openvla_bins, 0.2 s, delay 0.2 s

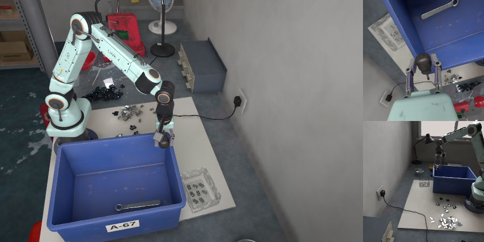R -55 66 804, -6 70 71, -99 3 -12, 33. Camera 858, 7 -70 -71

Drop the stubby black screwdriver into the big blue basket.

114 157 145 128 129 127 0
